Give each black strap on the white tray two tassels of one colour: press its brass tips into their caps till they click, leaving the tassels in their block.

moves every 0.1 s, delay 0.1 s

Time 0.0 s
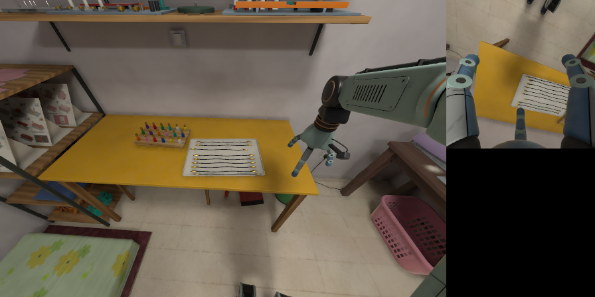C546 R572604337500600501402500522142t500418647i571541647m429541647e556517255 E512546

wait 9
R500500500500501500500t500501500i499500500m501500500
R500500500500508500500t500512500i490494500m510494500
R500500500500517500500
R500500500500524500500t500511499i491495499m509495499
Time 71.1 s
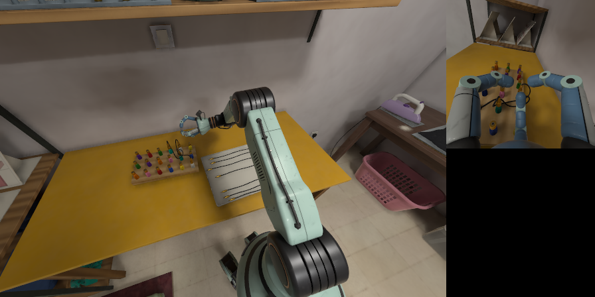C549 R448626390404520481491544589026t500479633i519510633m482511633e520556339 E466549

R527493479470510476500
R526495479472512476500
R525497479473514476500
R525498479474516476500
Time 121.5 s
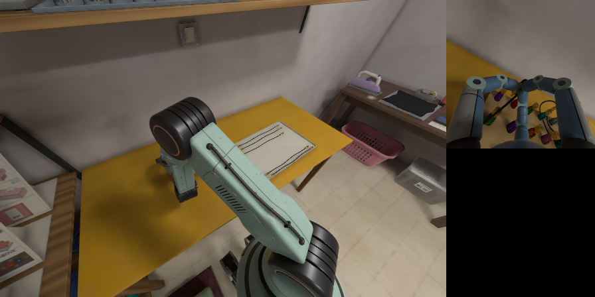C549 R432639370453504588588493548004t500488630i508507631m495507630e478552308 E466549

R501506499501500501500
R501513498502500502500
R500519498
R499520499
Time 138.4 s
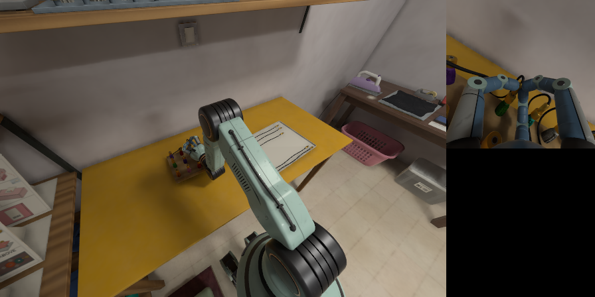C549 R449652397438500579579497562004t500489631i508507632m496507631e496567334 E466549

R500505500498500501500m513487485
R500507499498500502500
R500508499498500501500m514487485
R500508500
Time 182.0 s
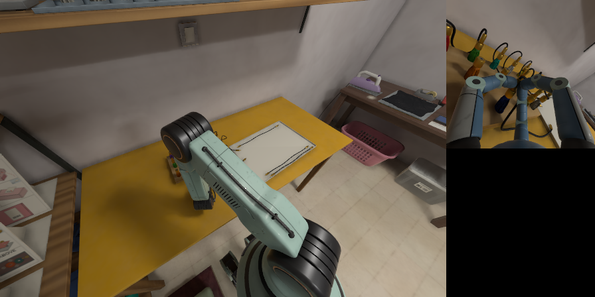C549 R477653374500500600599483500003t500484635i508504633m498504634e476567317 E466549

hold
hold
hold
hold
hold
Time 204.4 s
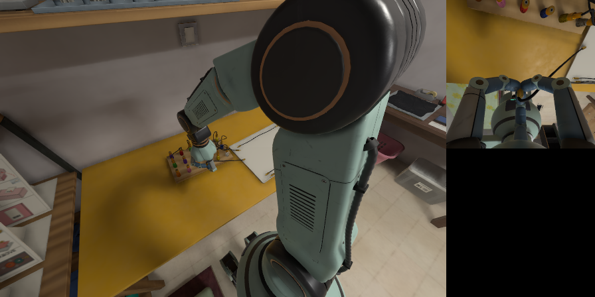C549 R481630335507600500598493516003t500491630i508504630m491505630e521513284 E466549

R479493453497487502500
R476495454497486503500
R475496458497486503500
R475498463497488502500
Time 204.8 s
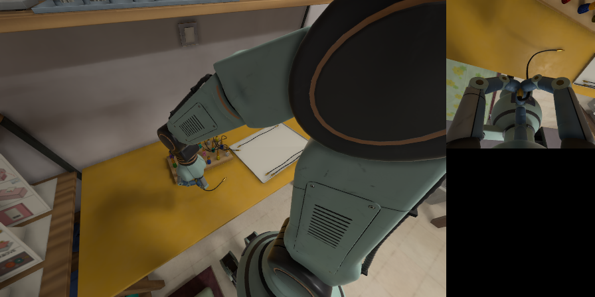C549 R471626315504600499593497536003t500491630i508504630m491505630e525510276 E466549

R474500473497490502500
R473502487497494502500
R481506514498502501500
R491509537500510500500
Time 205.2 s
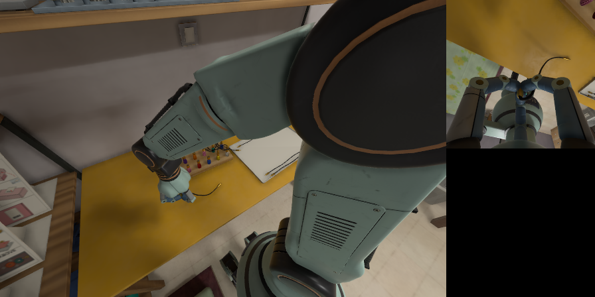C549 R459626304502600496588500548003t500491630i508504630m491505630e520512278 E466549

R499509549501513500500
R503509552501513501500
R506509552501513501500
R507509552502513500500
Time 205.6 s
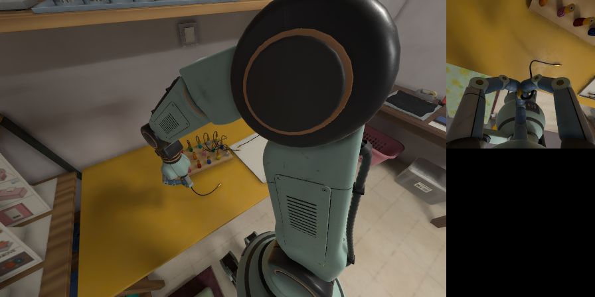C549 R459630322501600496594501533003t500491630i508504630m491505630e515515284 E466549

R507510552503512500500
R507512552503511500500
R507514550502510500500
R506516547502509500500
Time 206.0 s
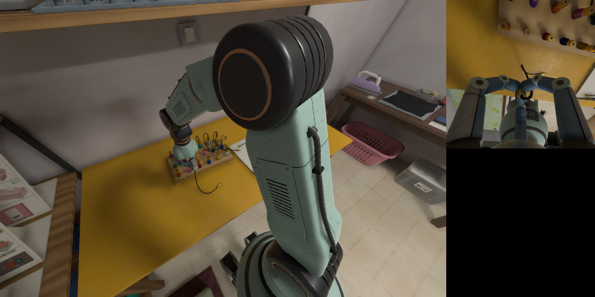C549 R462635348500600498599500514003t500491630i508504630m491505630e509522299 E466549

R505517541502507500500
R504518533502505500500
R503520522501503500500
R502519512
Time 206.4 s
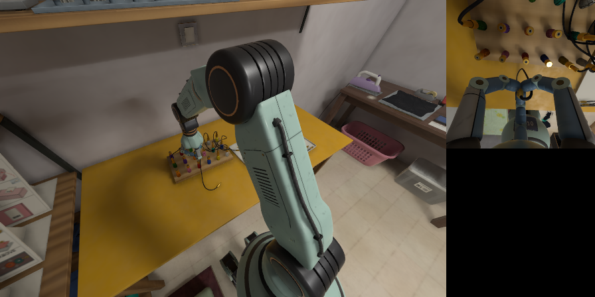C549 R464641363500600499600500505003t500491630i508504630m491505630e506528307 E466549

R501511506
hold
R500500500501500500500
hold
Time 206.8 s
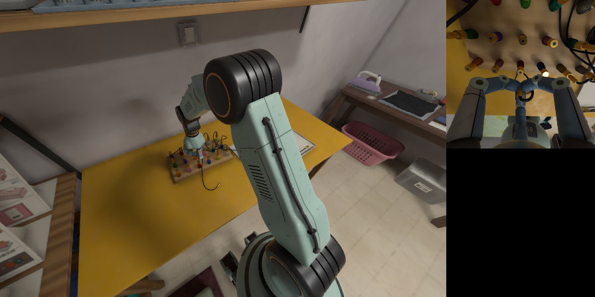C549 R465646367500600499600500504003t500491630i508504630m491505630e505531310 E466549

hold
hold
hold
hold
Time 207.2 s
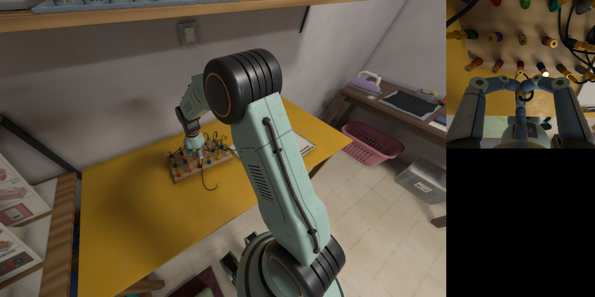C549 R465646367500600500600500503003t500491630i508504630m491505630e505531310 E466549

hold
hold
hold
hold
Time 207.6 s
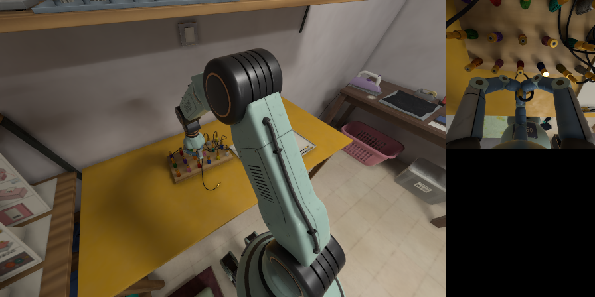C549 R465646367500600500600500503003t500491630i508504630m491505630e505531310 E466549

hold
hold
hold
hold
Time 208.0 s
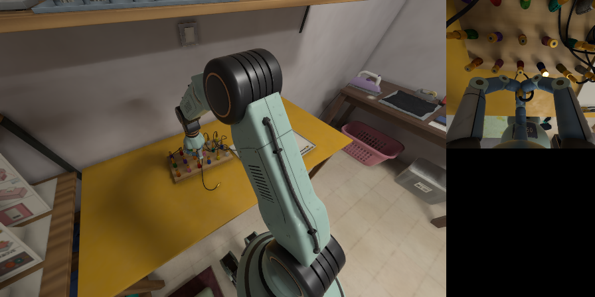C549 R465646367500600500600500503003t500491630i508504630m491505630e505531310 E466549

hold
hold
hold
hold
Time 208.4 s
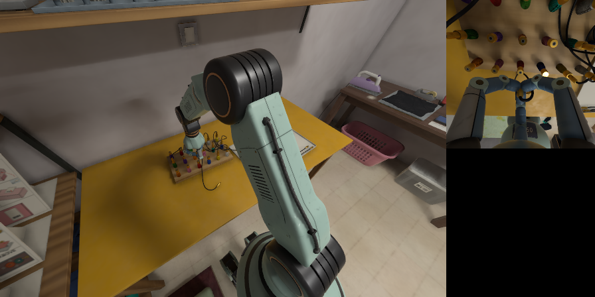C549 R465646367500600500600500503003t500491630i508504630m491505630e505531310 E466549

hold
hold
hold
hold
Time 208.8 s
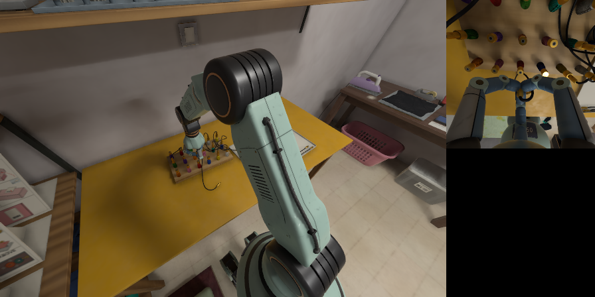C549 R465646367500600500600500503003t500491630i508504630m491505630e505531310 E466549

hold
R500508499499500502500
R500515499499500503500
R500517500499500502500
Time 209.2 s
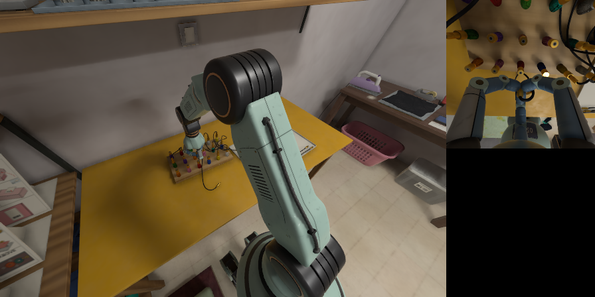C549 R465648366499600499600501503003t500491630i508504630m491505630e505532311 E466549

R500516500
R500513500
R500509500
R500506500
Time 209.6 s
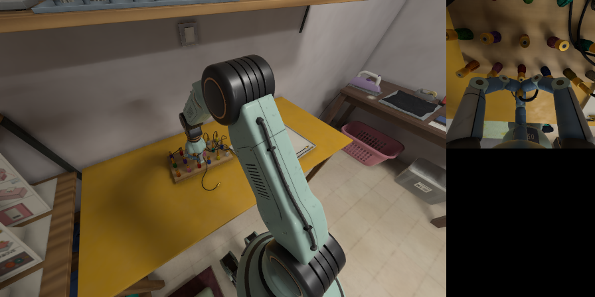C549 R465655366497600498600503503003t500491630i508504630m491505630e504535314 E466549

R500505500
R500505500
R500504500
R500503500
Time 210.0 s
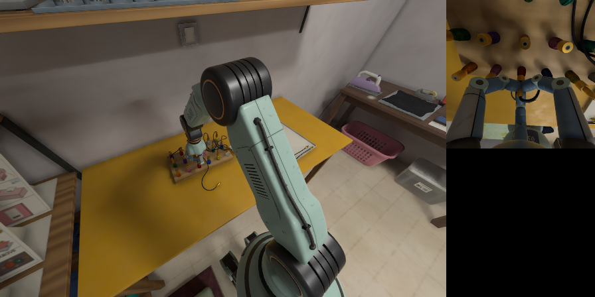C549 R465657366497600499600503503003t500491630i508504630m491505630e503536315 E466549

hold
hold
R500505500
R500507500
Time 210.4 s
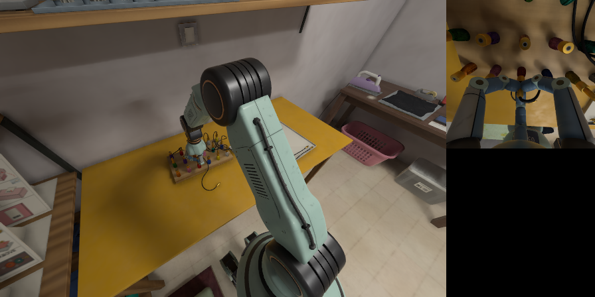C549 R465657366497600499600503503003t500491630i508504630m491505630e503536315 E466549

R500508499t500515489i480489482m521488481
R500509499
hold
hold
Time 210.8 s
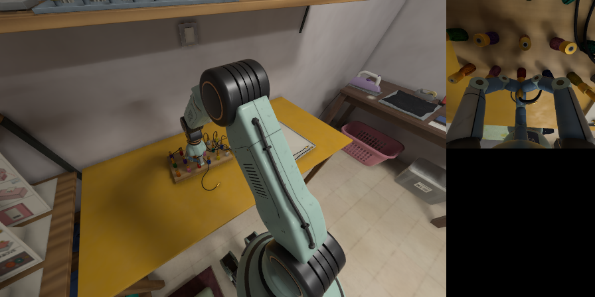C549 R465659366497600499600503503002t500491630i507504629m492505630e502537316 E466549

Rt500514490i481489483m520488483
R500502500t500507496i490494493m511493493
R500500500t500499500i499500500m501500500
R500500500t500498500i501501500m499501500
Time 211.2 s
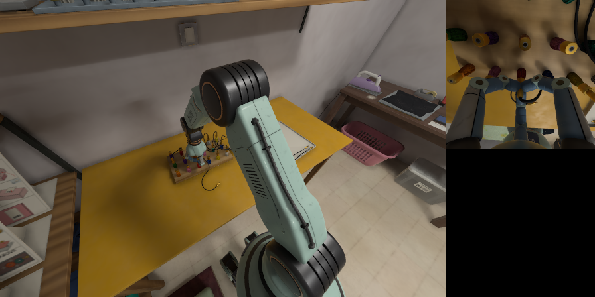C549 R465659366497600499600503503003t500490630i508504630m491505630e502537315 E466549

R500500500t500496499i503502499m497502499
Rt500492500i507505500m493504500
Rt500490501i509506501m491505501
Rt500493502i507504502m493503502
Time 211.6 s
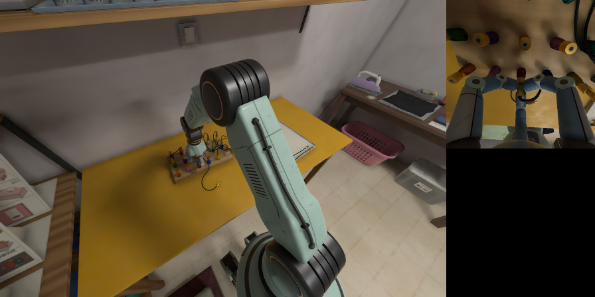C549 R465659366497600498600503503012t500486630i511506630m488507630e503537315 E466549

Rt500497502i504502502m497501502
R500498500
R500487500
R500475500501498500500
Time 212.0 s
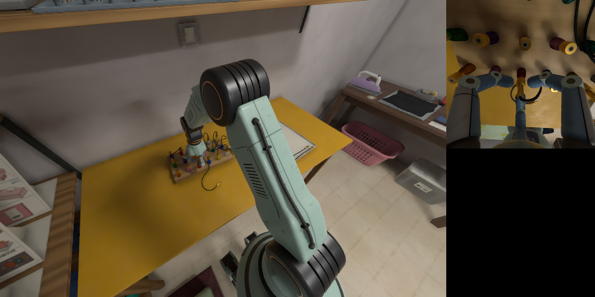C549 R465658366497600498600503503026t500479633i518511632m482510632e503535314 E466549

R501464499504491501500
R503458497507482502500
R510466489507472500500
R519478481506466498500
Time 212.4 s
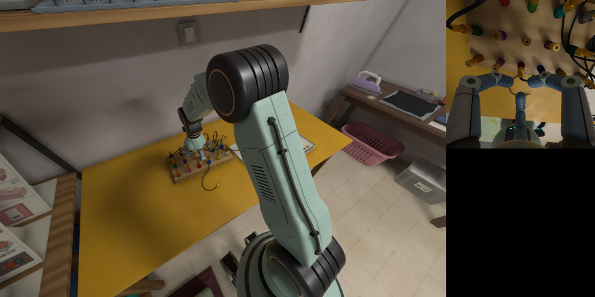C549 R465644366495600504598504518026t500479633i518511632m482510632e508528307 E466549

R522489478506464496500
R522495478505463495500
R521499479504463494500
R520502481503463493500
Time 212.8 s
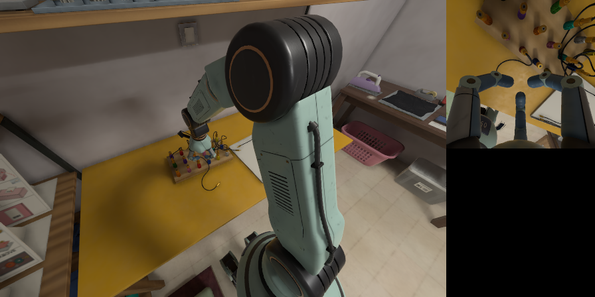C549 R475638356496599512570494571026t500479633i518511632m482510632e516518294 E466549

R518506482502463493500
R517511483502463493500
R515516485501464492500
R512520488499464492500
